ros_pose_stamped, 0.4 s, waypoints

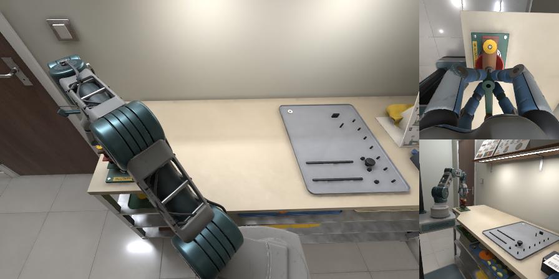R 463 467 192, -1 -4 -100, 71 -70 2, 18, tips 0 -20 155, 18 0 155, 0 18 155, -19 0 155. Base. Head -3 52. Camera 15 160 734, 62 -3 -78, -5 -100 0
pose: {position: {x: 0.4632, y: 0.4674, z: 0.1919}, orientation: {x: 0.923, y: 0.385, z: -0.012, w: 0.014}}
gripper: {position: 0.0181}
thumb: {thumb_x: 0.0000, thumb_y: -0.0195, thumb_z: 0.1554}
index: {index_x: 0.0178, index_y: 0.0000, index_z: 0.1551}
middle: {middle_x: 0.0000, middle_y: 0.0176, middle_z: 0.1550}
ring: {ring_x: -0.0190, ring_y: 0.0000, ring_z: 0.1552}
base: {forward: 0.0000, left: 0.0000, turn_left: 0.000}
head: {pan: -0.050, tilt: 0.899}

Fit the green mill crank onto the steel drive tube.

pose: {position: {x: 0.4636, y: 0.4668, z: 0.1629}, orientation: {x: 0.923, y: 0.385, z: -0.013, w: 0.014}}
gripper: {position: 0.0041}
thumb: {thumb_x: 0.0000, thumb_y: -0.0104, thumb_z: 0.1513}
index: {index_x: 0.0009, index_y: -0.0035, index_z: 0.1457}
middle: {middle_x: -0.0010, middle_y: 0.0018, middle_z: 0.1462}
ring: {ring_x: -0.0005, ring_y: -0.0035, ring_z: 0.1442}
head: {pan: -0.037, tilt: 0.901}
